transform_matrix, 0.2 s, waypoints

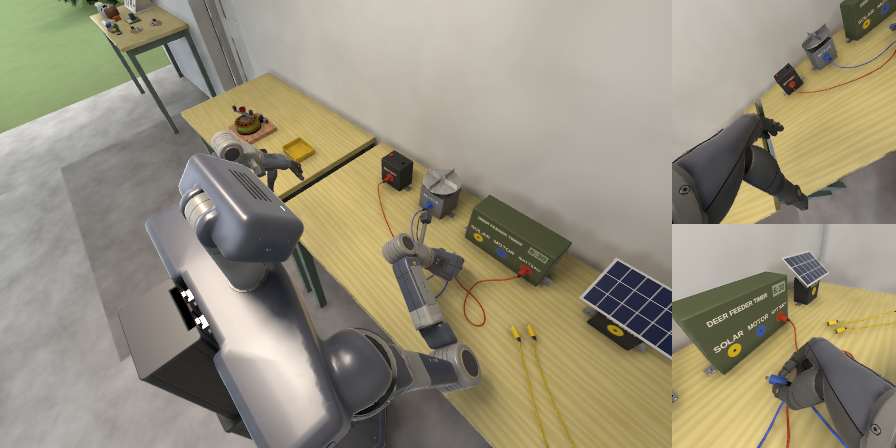R 549 -74 60, 58 20 -79, 33 -94 0, 3, tips 16 35 124, 16 60 125, 7 45 63, -10 43 56, -22 42 51. L 287 393 230, 0 0 -100, -100 0 0, 96, tips 15 12 123, 21 -106 124, 4 -106 125, -13 -107 122, -28 -104 102. Base. Camera 19 -343 925, 32 55 -77, 78 -61 -12
right matrix: 0.747 0.330 0.577 0.549 0.260 -0.944 0.204 -0.074 0.612 -0.002 -0.791 0.060; gripper: 0.003; thumb: 0.016 0.035 0.124; index: 0.016 0.060 0.125; middle: 0.007 0.045 0.063; ring: -0.010 0.043 0.056; little: -0.022 0.042 0.051
left matrix: 0.000 -1.000 -0.002 0.287 -1.000 0.000 -0.001 0.393 0.001 0.002 -1.000 0.230; gripper: 0.096; thumb: 0.015 0.012 0.123; index: 0.021 -0.106 0.124; middle: 0.004 -0.106 0.125; ring: -0.013 -0.107 0.122; little: -0.028 -0.104 0.102
base: 0.000 0.000 0.000

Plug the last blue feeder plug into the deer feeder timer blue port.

right matrix: 0.792 0.040 0.610 0.616 0.030 -0.999 0.026 -0.134 0.610 -0.002 -0.792 0.055; gripper: 0.000; thumb: 0.018 0.045 0.121; index: 0.018 0.049 0.122; ring: -0.011 0.042 0.056
left matrix: 0.000 -1.000 -0.001 0.287 -1.000 0.000 -0.001 0.394 0.001 0.001 -1.000 0.230
